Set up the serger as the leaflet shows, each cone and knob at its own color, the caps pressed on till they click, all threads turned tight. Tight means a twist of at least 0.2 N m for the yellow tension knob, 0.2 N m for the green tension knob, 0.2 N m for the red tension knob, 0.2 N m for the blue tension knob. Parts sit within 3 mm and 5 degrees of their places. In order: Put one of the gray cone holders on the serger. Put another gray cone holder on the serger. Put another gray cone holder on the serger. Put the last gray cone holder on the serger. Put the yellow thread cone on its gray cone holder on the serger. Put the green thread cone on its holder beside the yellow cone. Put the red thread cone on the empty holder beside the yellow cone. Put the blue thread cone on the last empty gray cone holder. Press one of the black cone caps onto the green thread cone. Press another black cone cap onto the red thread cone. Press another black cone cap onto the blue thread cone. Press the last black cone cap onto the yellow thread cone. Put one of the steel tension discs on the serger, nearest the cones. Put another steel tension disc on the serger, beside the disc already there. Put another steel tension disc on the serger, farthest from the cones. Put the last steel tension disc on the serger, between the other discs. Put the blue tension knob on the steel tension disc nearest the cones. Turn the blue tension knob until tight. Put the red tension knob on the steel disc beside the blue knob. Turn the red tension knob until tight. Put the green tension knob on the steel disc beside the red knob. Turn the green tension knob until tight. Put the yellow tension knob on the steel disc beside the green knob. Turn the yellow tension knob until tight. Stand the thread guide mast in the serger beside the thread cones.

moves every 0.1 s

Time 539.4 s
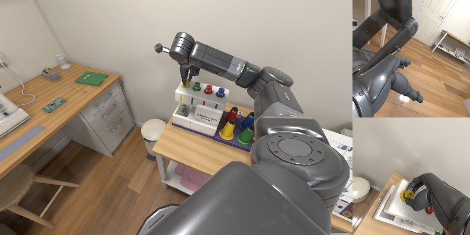C549 R512600392500600500543500590017t516531624i525563625m505563625r490543556l478542551e573569341 L444721164511547412401503489096t515512623i521394624m504394625r487393622l472396602e433632187 E463549

R499499500500498500500t500503499i499498499m500499499
R499499500500497500500t500499500i499501500m500501500
R499499500500493500500t500499500i500502500m500501500
R499499500500477500500t500499500i500502500m500502500
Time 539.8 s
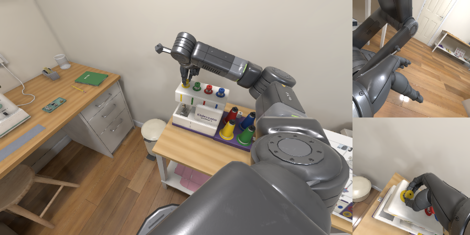C549 R512599392500600500536500593022t516528624i525566626m505565625r490543556l478542551e574568341 L444721164511547412401503489096t515512623i521394624m504394625r487393622l472396602e433632187 E463549

R499500499500459500500t500498500i500502500m500503500e535486484
R500500499500447500500t499495500i500504500m500506500r500498502l500499502
R501499499500445500500t499495500i499504500m501505500r500499503l500499503
R501498500500445500500t499497500m501502500r500500505l501497504
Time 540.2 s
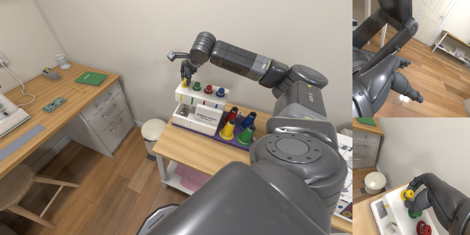C549 R512600392501600500469501595032t515523624i524570626m506571625r490542558l478540553e587563334 L444721164511547412401502489096t515512623i521394624m504394625r487393622l472396602e433632187 E463549

R500499501500448500500i499501500r500499506l501499505
R499499501500449501500r500499503
R498499502500451501500r500500502l500500503
R499499502500451501500r500500502
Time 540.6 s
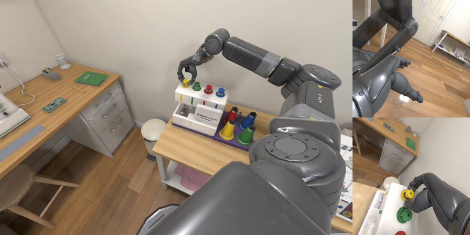C549 R513599392501600500416501555032t515523624i524571626m506570625r490541563l478539558e592561331 L444721164511547412401503489096t515512623i521394624m504394625r487393622l472396602e433632187 E463549

R498500501500448500500l500500502
R498499501500446500500r500500502
R498499501500445500500r500500502
R498499501500445500500e452507525
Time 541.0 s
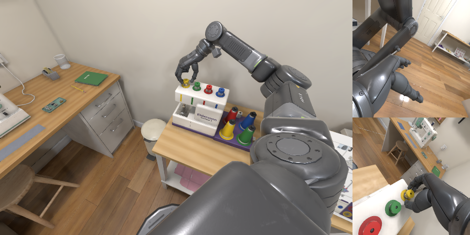C549 R513599393500600500401500486032t515523624i524571626m506570625r490541565l478539559e581566337 L444721164511547412401503489096t515512623i521394624m504394625r487393622l472396602e433632187 E463549

R498500501500444500500r500499501
R498499500500453500500
R498499499500473499500
hold
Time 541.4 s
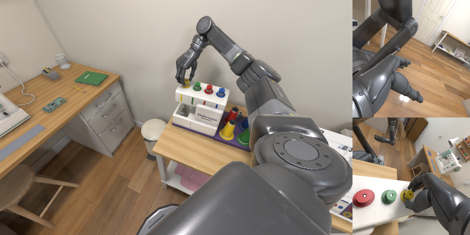C549 R513599393500600500421499439032t515523624i524571626m506570625r490540566l478539559e564566345 L444721164511547412401503489096t515512623i521394624m504394625r487393622l472396602e433632187 E463549

hold
hold
hold
R498499500500500500500
